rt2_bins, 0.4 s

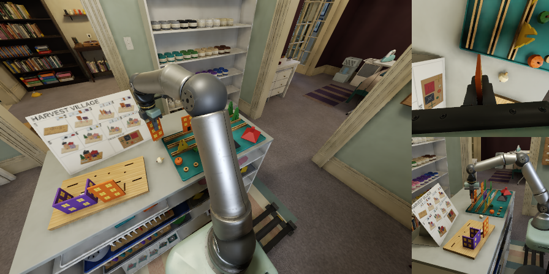R 591 69 159, 1 0 -100, -93 -36 -1, 5. Base. Head -29 44. Camera 4 109 600, 63 -36 -69, -49 -87 0

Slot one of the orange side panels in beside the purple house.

0 98 186 142 128 128 186 255 128 128 128 128 128
